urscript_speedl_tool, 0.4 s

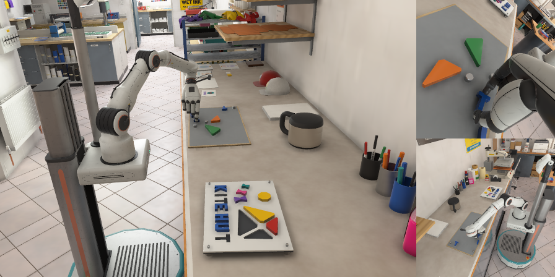R -97 731 1838, 0 100 0, 4 0 -100, 23, tips 21 35 177, 21 97 178, 9 62 98, -14 57 88, -30 57 79. Base. Camera 764, -2 43 90, 100 4 0

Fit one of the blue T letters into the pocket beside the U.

speedl(in_tool([0.008, 0.098, -0.070, 0.00, 0.00, -0.13]), a=5)
rq_move(238)
set_thumb([0.000, 0.000, 0.000])
set_index([0.000, 0.000, 0.000])
set_middle([0.000, 0.000, -0.013])
set_ring([0.001, 0.004, -0.012])
set_little([-0.002, 0.003, -0.009])
set_base([0.000, 0.000, 0.000])
